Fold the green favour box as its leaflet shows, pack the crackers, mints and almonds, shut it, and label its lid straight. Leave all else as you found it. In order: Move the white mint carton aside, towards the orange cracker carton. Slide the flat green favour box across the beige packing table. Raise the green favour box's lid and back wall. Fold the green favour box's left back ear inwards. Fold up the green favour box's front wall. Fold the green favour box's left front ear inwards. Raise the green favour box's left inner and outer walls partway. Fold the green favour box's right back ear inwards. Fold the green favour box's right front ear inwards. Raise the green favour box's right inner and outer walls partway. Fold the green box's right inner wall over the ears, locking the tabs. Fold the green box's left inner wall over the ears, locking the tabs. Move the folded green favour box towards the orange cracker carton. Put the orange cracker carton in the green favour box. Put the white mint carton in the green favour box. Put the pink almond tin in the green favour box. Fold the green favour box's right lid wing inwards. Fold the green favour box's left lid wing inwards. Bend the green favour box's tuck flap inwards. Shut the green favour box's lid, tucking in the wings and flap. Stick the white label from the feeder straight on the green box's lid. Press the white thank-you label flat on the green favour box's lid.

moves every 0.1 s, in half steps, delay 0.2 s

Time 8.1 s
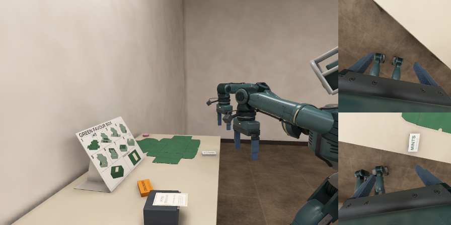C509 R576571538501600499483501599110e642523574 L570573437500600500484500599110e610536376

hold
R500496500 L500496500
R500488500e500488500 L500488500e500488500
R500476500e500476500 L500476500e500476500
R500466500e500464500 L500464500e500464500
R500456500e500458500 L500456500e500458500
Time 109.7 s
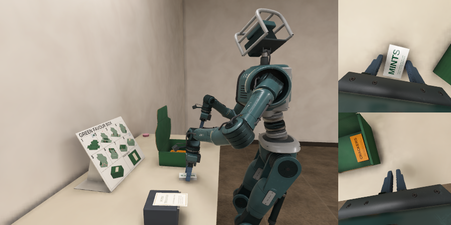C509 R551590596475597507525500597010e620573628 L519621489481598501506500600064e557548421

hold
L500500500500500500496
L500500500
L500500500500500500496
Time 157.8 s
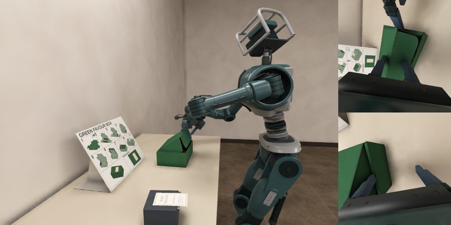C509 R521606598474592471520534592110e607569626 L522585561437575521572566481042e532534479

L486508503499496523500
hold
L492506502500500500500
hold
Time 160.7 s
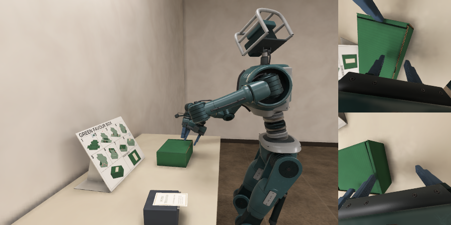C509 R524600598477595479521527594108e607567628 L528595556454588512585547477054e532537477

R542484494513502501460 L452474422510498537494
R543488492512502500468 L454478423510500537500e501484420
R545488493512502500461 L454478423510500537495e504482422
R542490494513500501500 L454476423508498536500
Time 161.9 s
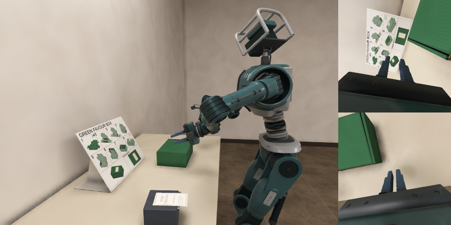C509 R550590594475597506524500597009e617565635 L501579510408531523530595493026e540529431

L500500500
B499500501
L500500500 B496500511
B491501528
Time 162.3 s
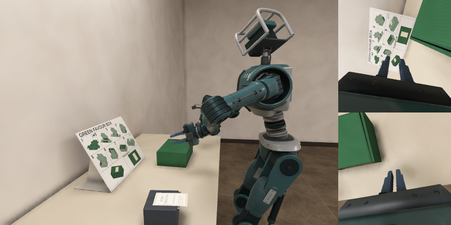C509 R550590594475597506524500597009e617565635 L501579510408531523530595493026e540529431

B485501546
B481501557
B480501559
B482501553
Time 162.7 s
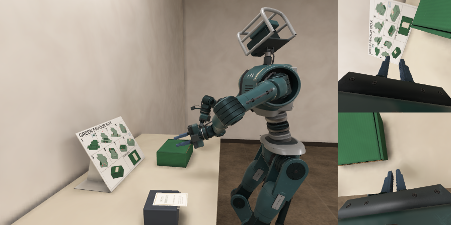C509 R548590585475597504515500599009e612565632 L507579497406531514531595496026e550529424

B487500538
B493500520
hold
hold
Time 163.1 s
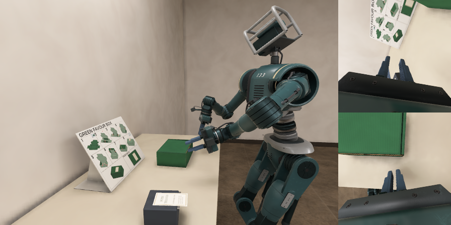C509 R547590570474597500501500600009e603565626 L519579478405531501531595500026e573529410

hold
hold
hold
L501508465500502500500
L500518429501504503500
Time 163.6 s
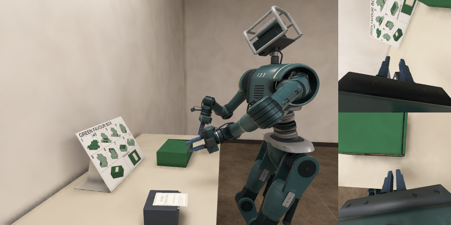C509 R546590571474597500501500600009e603565626 L518579478405531501531595500026e575529410

L502522407501504503500
L504524405501506503500e570478445
L502524404501506503500e578482448
L500524403501506503500e582488453
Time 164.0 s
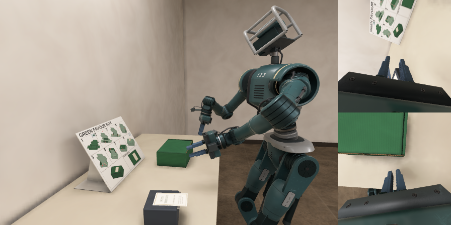C509 R546590570474597500501500600009e603565626 L518582466405530503530596499026e584527401

L502524404499506502500
L502522407499504502500
L501522406501504503500
L502522404501506503500
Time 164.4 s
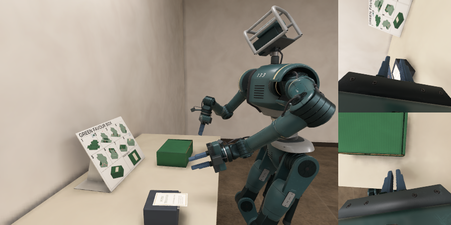C509 R547590571474597500501500600009e603565626 L519587444404528507528596498026e603523390

L502524404501506503500
L502522404501504503500
L500522410501504503500
L502520418501504503500
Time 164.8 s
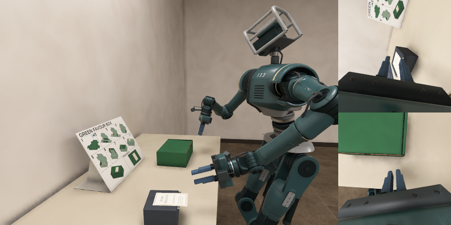C509 R546590571474597500501500600009e603565626 L519592424404526511526597497026e612521387

L501512451
L500504481
hold
hold
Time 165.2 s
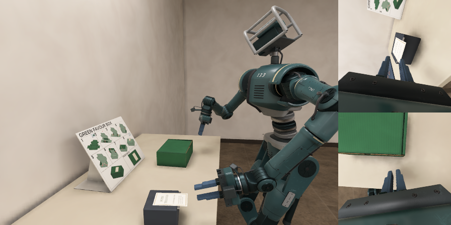C509 R546590570474597500501500600009e603565626 L519595410404524513524597497026e614521387

hold
hold
L502498501
L504496500
hold
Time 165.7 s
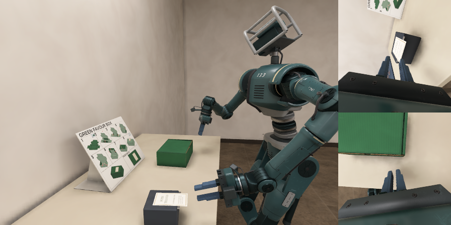C509 R546590571474597500501500600009e603565626 L519595410404524513524597497026e614521387

hold
hold
L491520511500500514497
L480540520500498526500
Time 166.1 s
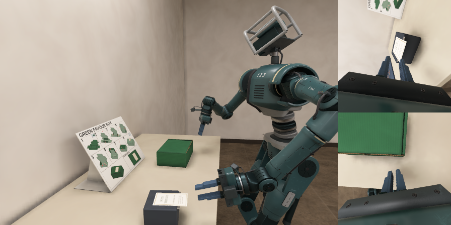C509 R546590571474597500501500600009e603565626 L520595410404524513524597497026e614521387

L472544522502496527500
L468530517503496518500
L469514511502498508492
L471504505501500503493
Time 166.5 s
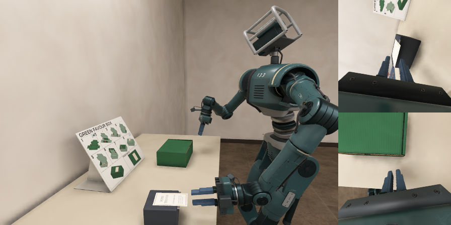C509 R546590570474597500501500600009e603565626 L515602413401509512509600498023e604530391

L470502502
L473502502
L485500502
hold
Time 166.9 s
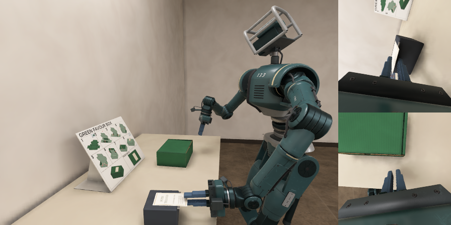C509 R546590571474597500501500600009e603565626 L508603415401506512506600499016e598534395

L500500500
L500500500498500499484
hold
hold
hold
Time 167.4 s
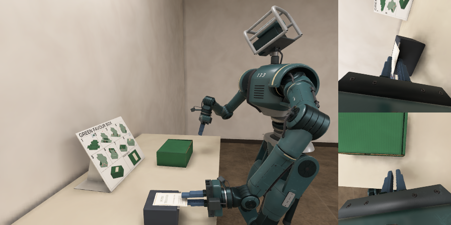C509 R546590571474597500501500600009e603565626 L507603415401507511507600498010e598534395

hold
hold
hold
hold
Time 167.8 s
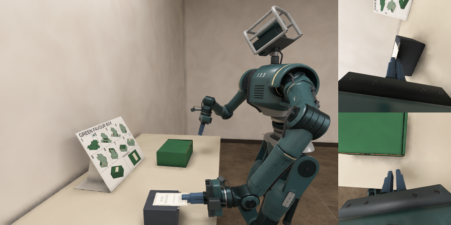C509 R546590571474597500501500600009e603565626 L508603415401507511507600498000e598534395

hold
hold
L501502498
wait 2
L514488497
L528472497
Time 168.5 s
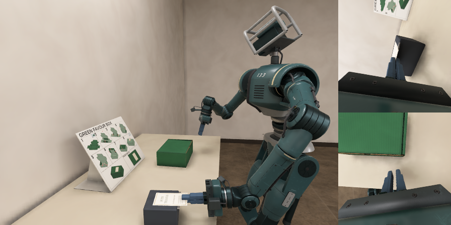C509 R546590571474597500501500600009e603565626 L508603415401507511507600499000e598534395

L544452495500500500500
L540434500
L535424515
L527424539
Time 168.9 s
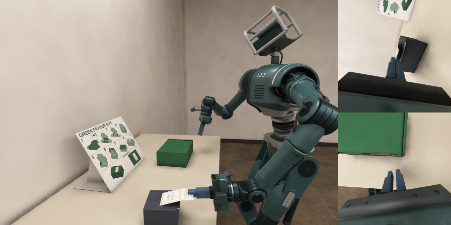C509 R546590570474597500501500600009e603565626 L515594414401507511507600499000e607527390

L517450570500502500500
L505478596500504500500
L498496610500504500500e456516513
L497496612500504500500
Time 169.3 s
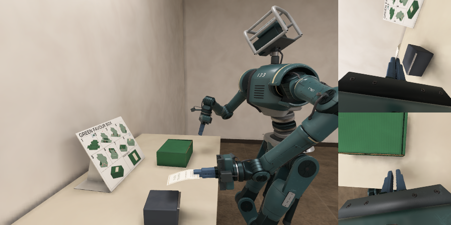C509 R547590571474597500501500600009e603565626 L519583424401507512507600499000e613522387

L498496610499504502500
L500498612500504500500
L498498610502504501500e437534536
R494500501498500499500 L498498610500504500500e435536542
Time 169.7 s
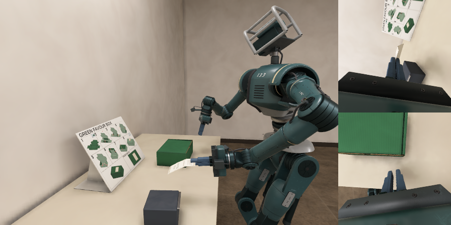C509 R546590571474597500501500600009e603565626 L519582451401507515507600498000e601529392

R473500504488502497500 L498498610500504500500e434536548
R450500508475506494503 L500498612500504500500
R436500511470506491503 L498496610500504500500
R433500512469506490495 L498496610500504500500e443540568
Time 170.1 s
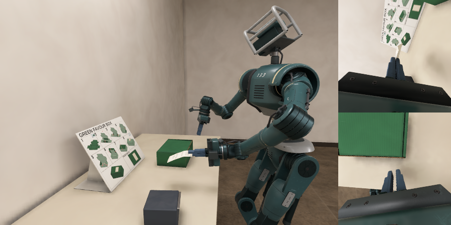C509 R541590571476597492503509600012e602565626 L519582474402507518506600498000e587537402

R433500512468506491500 L498496610500504500500e444536573
R433500512469508492500 L498496610500504500500e450536579
R433498509469508492500 L498498610500504500500e455536583
R434498510469506492495 L498498610500504500500e459532587
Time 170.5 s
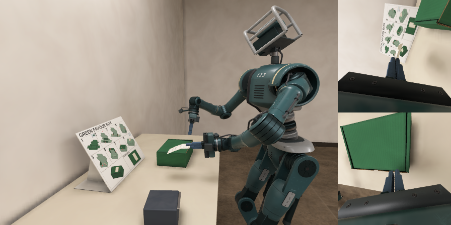C509 R529590574482595473508529595004e600564625 L519581495402507520506600498000e578543414

R433498512469506492500 L500496612500504500500e465530592
R432496514470508491500 L500496612500504500500e471526593
R433496512470508491500 L500498612500504500500e478524595
R439496511472506492500 L498498610500504500500e484520596
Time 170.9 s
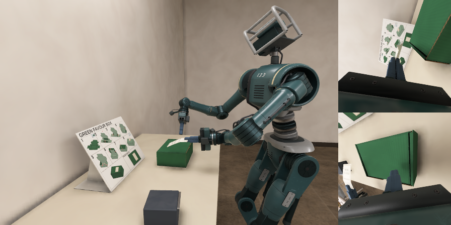C509 R513590576486586451516551584000e591563619 L518580521403506523506600498000e568552437

R462498507482504495500 L500496609500504500500e489516595
L500496609501504498500e494512596
L502496605500504500500e499508594
L501496595500504500500e503504585
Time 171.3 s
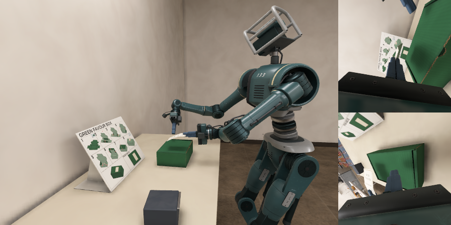C509 R505589577488578439521562576000e585561615 L518579544403507525506600498000e565556458

L500500559
L500500519
R500500500
hold
